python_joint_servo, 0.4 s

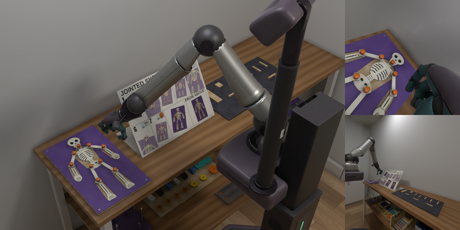R joints -28 42 14 97 103 -19 -95, 524 344 148, 0 0 -100, 94 35 0, 29, tips 16 17 107, 16 78 108, 6 43 74, -10 40 66, -21 39 59. Torso joints 739. Base. Camera -569 975 1364, 57 -49 -66, -65 -76 0
arm.servo_j([-0.488, 0.732, 0.246, 1.700, 1.797, -0.327, -1.650])
arm.gripper.move(0.029)
arm.move_thumb(0.016, 0.017, 0.107)
arm.move_index(0.016, 0.078, 0.108)
arm.move_middle(0.006, 0.043, 0.074)
arm.move_ring(-0.010, 0.040, 0.066)
arm.move_little(-0.021, 0.039, 0.059)
torso.move(0.739)
base.move(0.000, 0.000, 0.000)

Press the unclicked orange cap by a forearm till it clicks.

arm.servo_j([-0.488, 0.706, 0.261, 1.725, 1.811, -0.341, -1.654])
arm.gripper.move(0.028)
arm.move_thumb(0.016, 0.016, 0.106)
arm.move_index(0.016, 0.077, 0.108)
